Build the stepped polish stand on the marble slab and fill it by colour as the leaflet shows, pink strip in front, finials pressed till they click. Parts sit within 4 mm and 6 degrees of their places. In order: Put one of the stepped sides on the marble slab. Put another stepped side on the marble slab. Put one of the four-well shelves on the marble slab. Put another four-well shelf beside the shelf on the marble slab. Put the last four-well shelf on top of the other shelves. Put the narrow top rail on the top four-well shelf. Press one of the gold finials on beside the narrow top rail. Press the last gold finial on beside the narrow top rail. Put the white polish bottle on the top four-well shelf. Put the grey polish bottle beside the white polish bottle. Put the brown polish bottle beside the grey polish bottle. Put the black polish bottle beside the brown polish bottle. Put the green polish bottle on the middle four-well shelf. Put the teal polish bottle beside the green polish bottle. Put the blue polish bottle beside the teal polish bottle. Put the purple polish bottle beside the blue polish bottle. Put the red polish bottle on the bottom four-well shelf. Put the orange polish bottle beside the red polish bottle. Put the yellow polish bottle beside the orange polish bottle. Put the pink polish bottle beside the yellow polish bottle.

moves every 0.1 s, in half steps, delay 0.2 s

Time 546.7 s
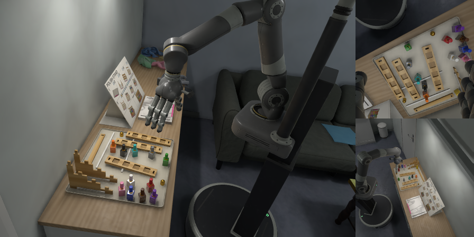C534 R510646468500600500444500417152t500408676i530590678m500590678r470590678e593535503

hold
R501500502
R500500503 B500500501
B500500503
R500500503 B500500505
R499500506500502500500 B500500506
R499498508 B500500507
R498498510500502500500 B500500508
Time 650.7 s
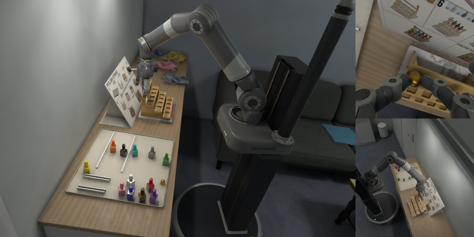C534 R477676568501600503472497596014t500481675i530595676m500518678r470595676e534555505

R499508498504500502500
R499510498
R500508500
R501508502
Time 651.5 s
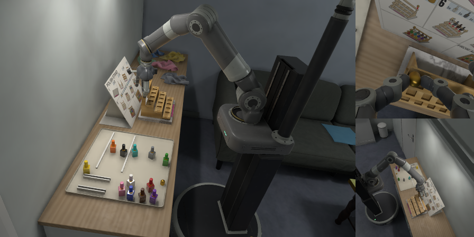C534 R476679568500600505472495596014t500481675i530595676m500518678r470595676e533555505

hold
hold
R500506500
R500512500
R500514500
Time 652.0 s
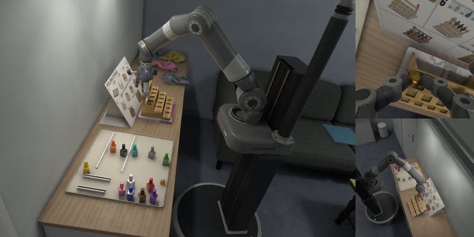C534 R476680568500600505472495596014t500481675i530595676m500518678r470595676e533556505

R500520497
R500522497
R500524497
hold
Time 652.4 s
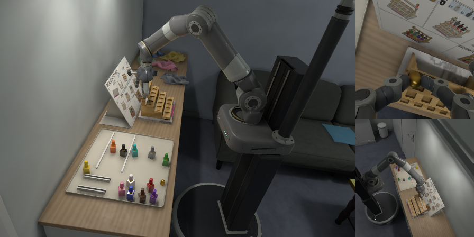C534 R476681568499600505473495596014t500481675i530595676m500518677r470595676e533556505

hold
R500512497
R500504497
R500504500
R500504500
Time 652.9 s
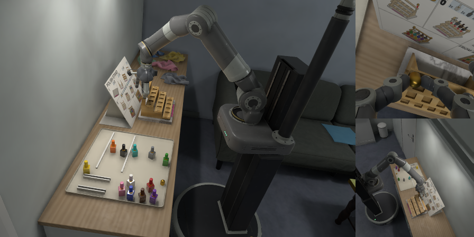C534 R476680568499600505473495596014t500481675i530595676m500518677r470595676e533556505

hold
hold
R500498500
R500492500
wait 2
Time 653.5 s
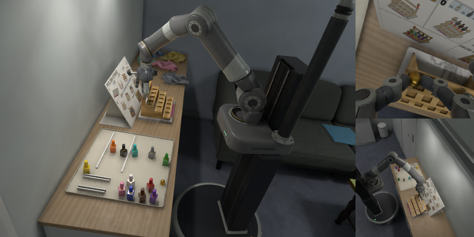C534 R476680568500600505472495596014t500480675i530595676m500518677r470595676e533556505

R499498498
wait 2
R500502500
R500506500
hold
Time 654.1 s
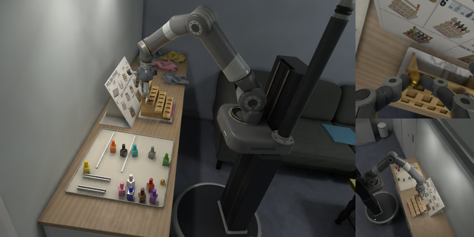C534 R476680568500600505472495596014t500480675i530595676m500518677r470595676e533556505

hold
Rt500518493m500473488
R500498500t500506498m500490497
Rt500499500m500501500
R500494500t500498500m500502500
R502478499t500497500m500503500
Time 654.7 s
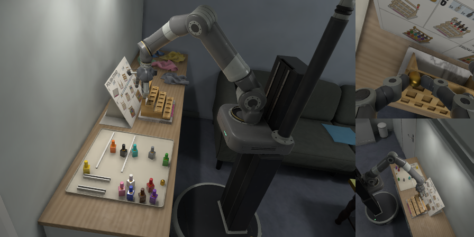C534 R476680568500600505472495596018t500479676i530595676m500520678r470595676e533556505

R504464492t500497499m500502499
R513462462500502500500t500498500i500504498r500504498
R522472428500506500500t500498500i500516491m500502500r500516491
R529498402500506500500t500498501i500520488r500517491
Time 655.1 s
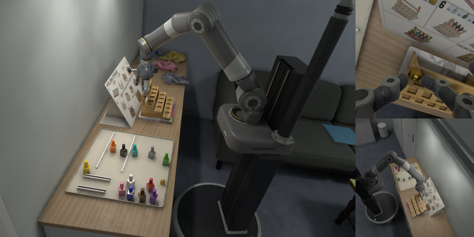C534 R478673562499600505474495596022t500476675i530597675m500522677r470597676e537552502

R533522388499506498500i500519488m500502501r500516490
R535532384499508498500i500515489r500515489
R535532384500510500500t500499500i500510492r500511491
R535530384500510500500t500499500i500507494r500509492
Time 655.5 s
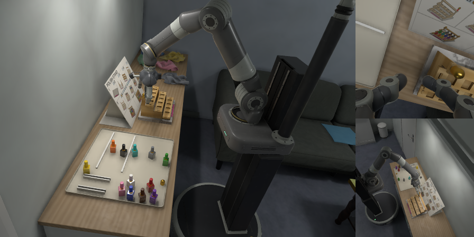C534 R484677541500600505479495598025t500475676i530618663m500523678r470615665e545545490

R535530384499510498500r500505496
R535532384499510498500
R535532384497510500500
R535532384498510501500
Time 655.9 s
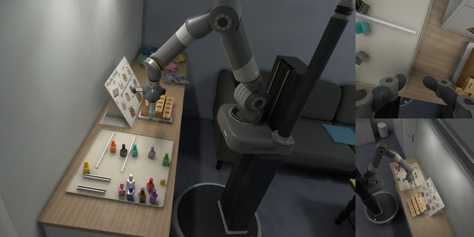C534 R493684512500600505488495599026t500474676i530624657m500524678r470625657e551542479

R535530384500510500500e522502441
R535530384500510500500e521506440
R535532384498510501500e519508444
R536532386497508500500
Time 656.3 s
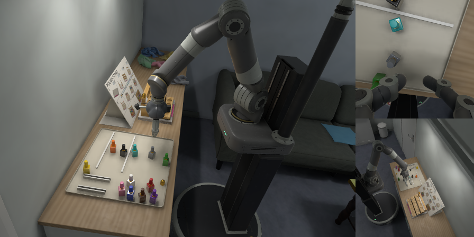C534 R501691486500600505496495600026t500474676i530624657m500524678r470624657e556542466

R536532386499508498500
R535530384498508501500
R535530384498508501500
R534528393498506501500
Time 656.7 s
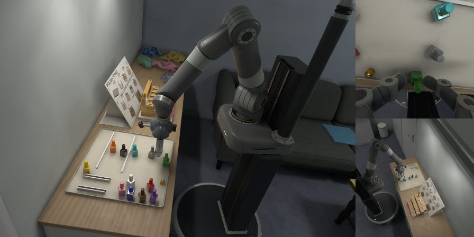C534 R508698463500600505502495600026t500474676i530624657m500524678r470624657e560545452

R529528405498504501500
R520530435499504498500
R511528466
R504518486
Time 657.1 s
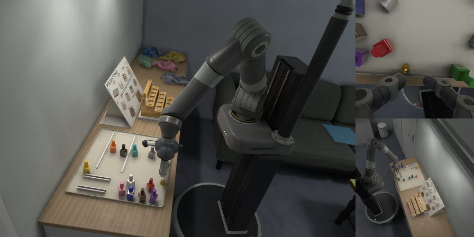C534 R514705442500600505506495600026t500474676i530624657m500524678r470624657e565551440

R502504499498500501500
hold
hold
R498514501
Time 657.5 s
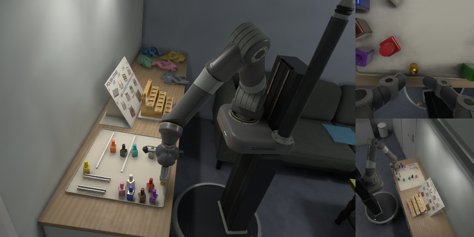C534 R515706441500600504507496600026t500474676i530624657m500524678r470624657e564552439

R498528501
R498538501
R498540501
R498534501
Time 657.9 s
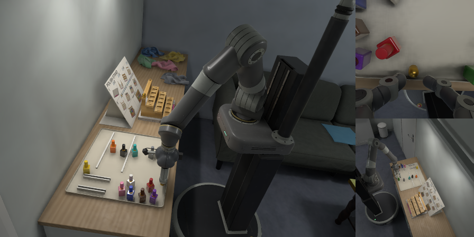C534 R514712442500600505506495600026t500474676i530624657m500524678r470624657e560555438

R500522500
R500510500
hold
hold
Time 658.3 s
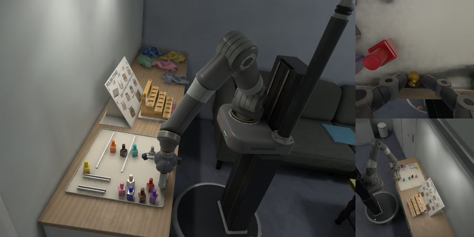C534 R514717442500600504506496600026t500474676i530624657m500524678r470624657e556559437

R500502500t500504500m500496500
Rt500505500m500495500
Rt500505500m500495500
Rt500505500m500495500
Rt500501499m500498499
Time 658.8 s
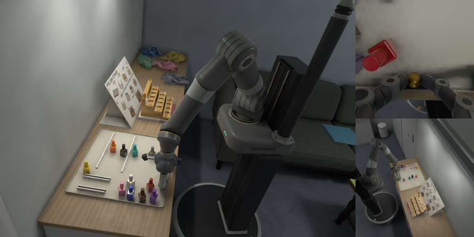C534 R514718442500600504506496600019t500478676i530624657m500520678r470624657e555559437

Rt500509497i500497503m500485494r500498501
Rt500518492i500493506m500472486r500495504
Rt500524489m500464481r500492506
R500496500i500492506r500492506
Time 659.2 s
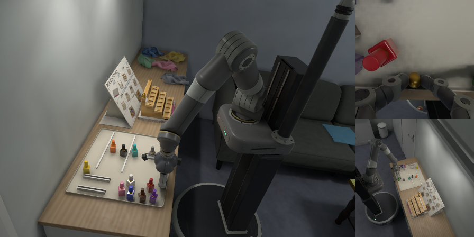C534 R514718442500600504506496600015t500479676i530622659m500518677r470622659e555559437

R500488500i500492506r500492506
R500480500i500492506r500492505
R500476500i500492505r500492505
R500484500i500492505r500492505
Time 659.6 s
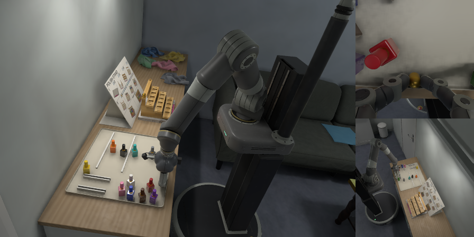C534 R514715442500600504506496600014t500480675i530612667m500517677r470613666e557557437

Ri500492505r500492505
Ri500492505r500492505
Ri500493504r500492504
R500496500i500496502r500492504
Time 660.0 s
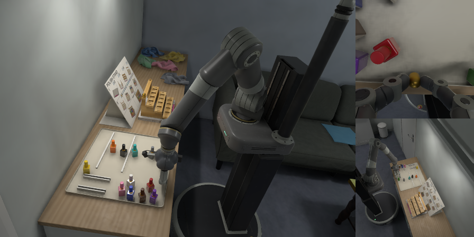C534 R514713442500600504506496600014t500480675i530603673m500517677r470603672e559556437

R500482500
R500466500i500498501r500496502
R501444504
R499426511500498500500
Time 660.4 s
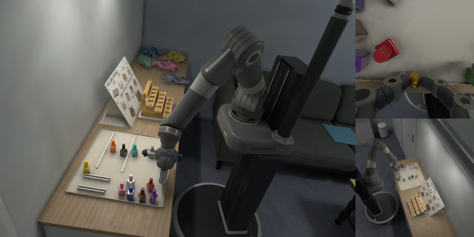C534 R514709441500600504507496600014t500480675i530599675m500517677r470596676e562553438

R495412522502496499500
R493408536502494499500
R490418557502492499500
R485432577502490499500
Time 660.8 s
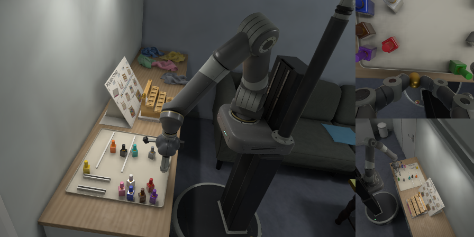C534 R513691446499600504504496600014t500480675i530598676m500517677r470595676e573543448

R482452589502490499500
R481468598502492499500
R481482603502490499500
R479490604502490499500
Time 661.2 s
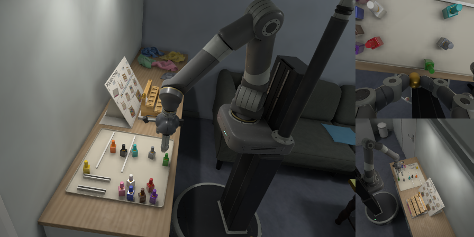C534 R509679468499600504495496600014t500480675i530598676m500517677r470595676e575536461

R481492603502490499500
R481492603502490499500
R481492603503488500500
R481494603501488502500
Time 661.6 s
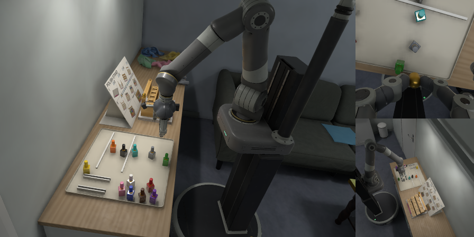C534 R505677491500600504487496599014t500480675i530598676m500517677r470595676e570535470

R482494602501488502500
R481492603503488500500
R479492602502488499500
R479492602500490500500
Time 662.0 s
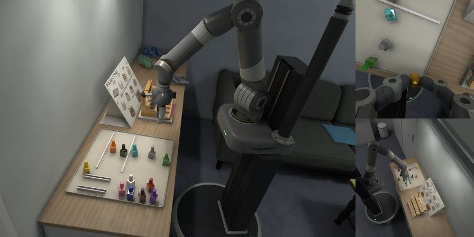C534 R501676511499600505478495598014t500480675i530598676m500517677r470595676e564536478

R481494603501490502500
R483492603503488500500
R482492602503488500500
R481492603501488502500
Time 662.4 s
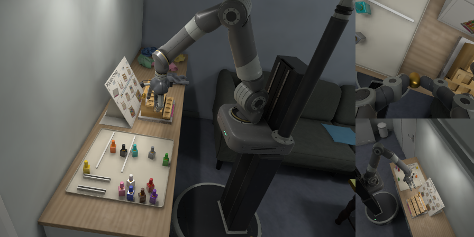C534 R497674534499600505470495595014t500480675i530598676m500517677r470595676e555538486

R481494603500488500500
R481492603500488500500
R481492603501488502500
R482492602501490502500
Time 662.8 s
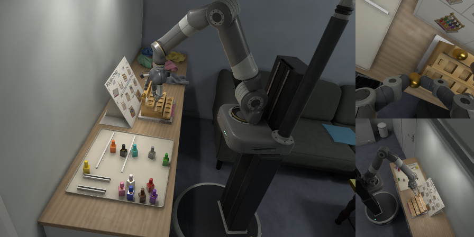C534 R493673557499600504460496592014t500480675i530598676m500517677r470595676e547543497

R482494602501490502500
R481494603501490502500
R481492603501490502500e470538555
R481492603501490502500
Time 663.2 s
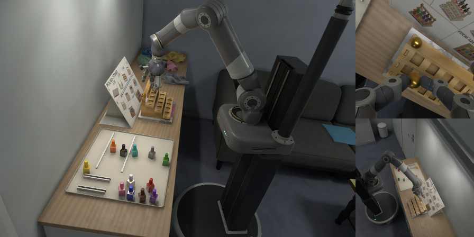C534 R488671580498600504453495588014t500480675i530598676m500517677r470595676e540550510

R481492600501490502500
R482492602501490502500
R481492603501492502500
R481496600501492502500
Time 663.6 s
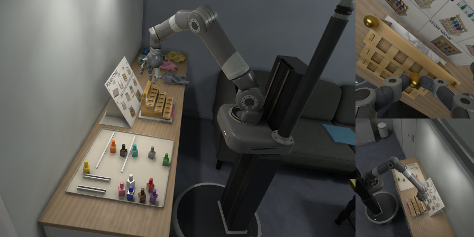C534 R484669606498600504445495584014t500480675i530598676m500517677r470595676e535560524

R484510585501494502500
R489522566501496502500
R493530539504496502500
R497530515
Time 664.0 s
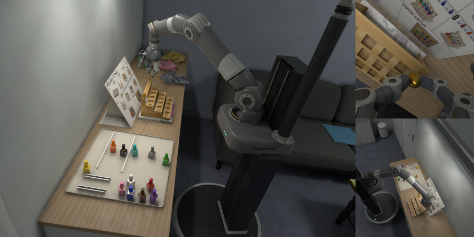C534 R481671622498600504442496581014t500480675i530598676m500517677r470595676e532573539

R498518501
hold
hold
hold
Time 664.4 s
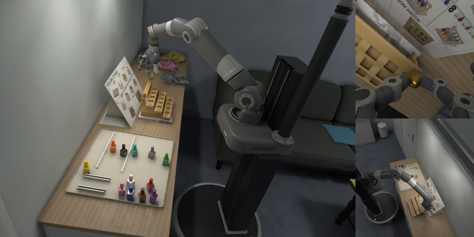C534 R480675624497600505441494581014t500480675i530598676m500517677r470595676e532576540

R499504498
R497510497500500497500
R497512497
R499508498
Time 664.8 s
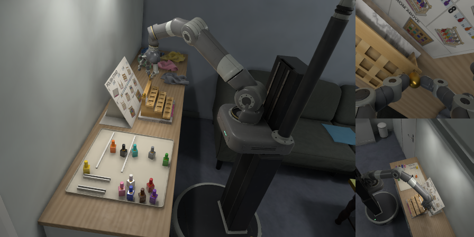C534 R480677623498600505441494581014t500480675i530598676m500517677r470595676e531576540

R501506502
R501508502
R500508500
R499508498
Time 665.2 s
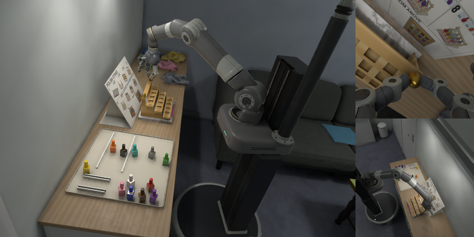C534 R480678624498600506441494581014t500480675i530598676m500517677r470595676e531577541

hold
hold
hold
R500506500
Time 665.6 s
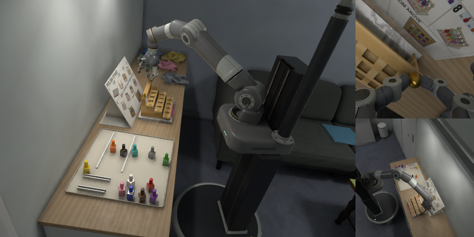C534 R480679624498600506441494581014t500480675i530598676m500517677r470595676e530578541

R500512500
R500514500
R502520499
R502524499
R500526500
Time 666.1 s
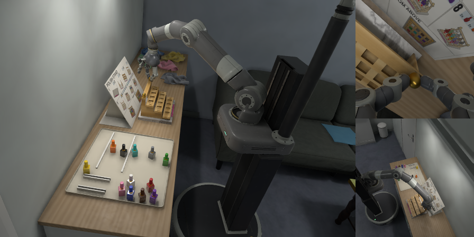C534 R480680624498600506441494581014t500481675i530598676m500518677r470595676e530578541

R500526500
R499524498
R499514498
R499506498
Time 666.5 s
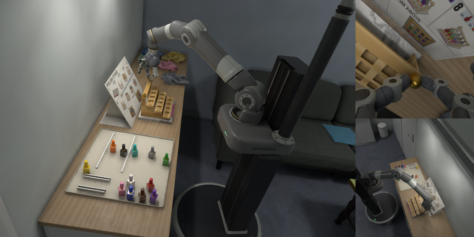C534 R480681624498600506441494581014t500481674i530598676m500518677r470595676e530579541

R499504498
hold
hold
hold
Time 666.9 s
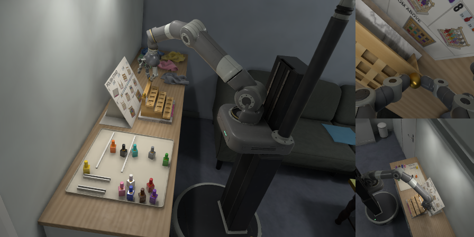C534 R480680624498600506441494581014t500481674i530598676m500518677r470595676e530578541

R500498500
R502492499
hold
R500494500
Rt500520491i500499500m500468484
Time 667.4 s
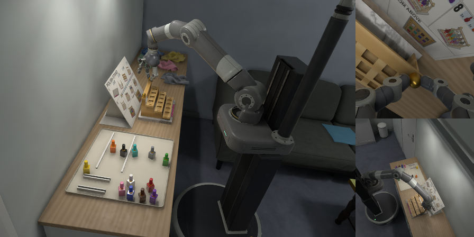C534 R480680624498600506441494581014t500480675i530598676m500518677r470595676e531578541

Rt500521491m500467484
Rt500520491i500498501m500469485r500498501
R500502500t500515494i500496502m500477490r500496502
R500506500t500516494i500496501m500475489r500498501
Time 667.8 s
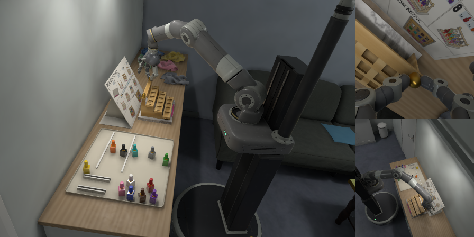C534 R480679624498600506441494581014t500480675i530596676m500518677r470594676e531578541

Rt500515494i500498500m500477490
Rr500501499
Rt500516493m500475489r500502499
Ri500501500
Rt500512495m500481492
Rt500504499m500493498r500499500
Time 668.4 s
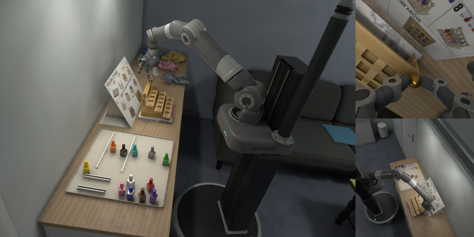C534 R480680624498600506441494581016t500479675i530594677m500519678r470593677e531578541

Rt500499500i500499500m500501500
R500498500t500498500m500502500
R499494498t500498500
R499480498
R501462494i500502499m500501500r500502499
R501438479i500506497r500506498
R500428456t500499500i500518491r500515492
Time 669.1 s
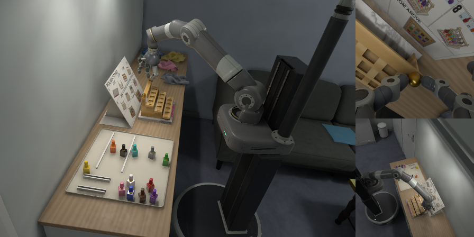C534 R480677623498600506441494581020t500477675i530593677m500520678r470592677e531576540

R501450419i500518490m500501500r500522488
R500484392t500498500i500521487r500520488
R498506380i500514490m500501500r500517488e507448417
R499514378499498498500i500511492r500510492e507456420
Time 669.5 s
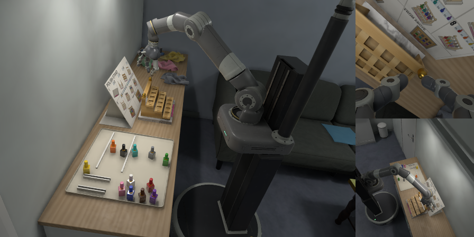C534 R480666607497600506441494581022t500476675i530612667m500522678r470613666e534562527

R500516379i500506495r500507494
R500516379i500504497
R500518379
R498518380r500501499
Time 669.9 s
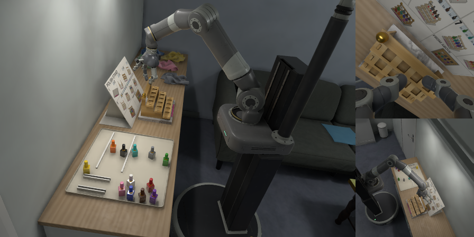C534 R480668583497600506441494580023t500475675i530623659m500522678r470623658e537553510

R500518382
R501516381497500500500
R500516379
R498516380
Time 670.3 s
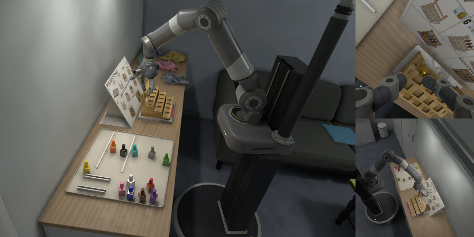C534 R479672557498600506441494580024t500475675i530624657m500522678r470624657e542547496

R498518380499498498500
R498518380
R501516381
R501516381
